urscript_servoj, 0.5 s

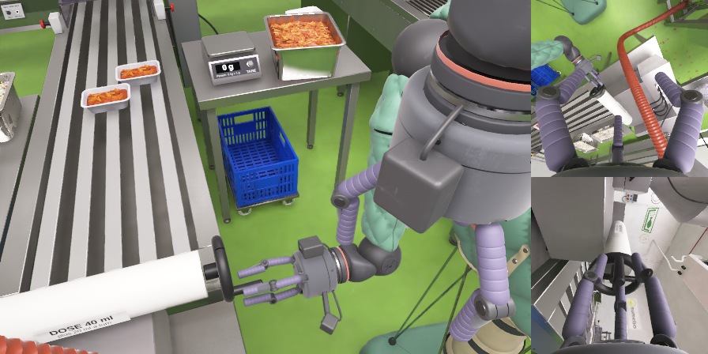R joints -10 51 56 67 5 -83 30, 652 18 1045, 99 10 0, -7 64 77, 42. L joints -8 16 4 82 -20 81 12, 528 219 1385, 0 0 -100, 0 100 0, 102. Torso joints 408. Camera 667 369 1641, -10 -71 -69, -99 17 -3
servoj([-0.1830, 0.8906, 0.9817, 1.1768, 0.0843, -1.4493, 0.5172]) # right
rq_move(151) # right
servoj([-0.1473, 0.2812, 0.0744, 1.4273, -0.3502, 1.4200, 0.2103]) # left
rq_move(0) # left
set_torso([0.408])

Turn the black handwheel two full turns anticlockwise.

servoj([-0.1823, 0.8822, 0.9850, 1.1848, 0.0832, -1.4500, 0.5174]) # right
